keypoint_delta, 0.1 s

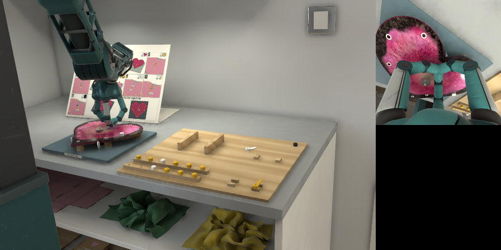R -281 408 1271, 0 100 0, 89 0 -46, 0, tips 0 -6 135, 6 3 135, -6 4 135. Base. Camera 1314, -2 32 95, 100 7 0

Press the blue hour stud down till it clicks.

R501503499474501512523501486t500522479i471483465m528484466 B500500500
